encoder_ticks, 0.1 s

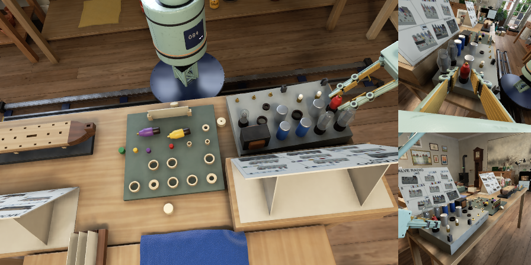R joints -16 63 66 -41 95 143, 869 13 112, -35 -77 -53, -91 41 0, 41. Torso joints 11. Base. Camera 963 -644 880, -39 27 -88, 68 73 -8
1866,2767,2796,1587,3130,3678,41,11,0,0,2048

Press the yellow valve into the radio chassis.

1857,2768,2776,1591,3149,3671,41,11,0,0,2048
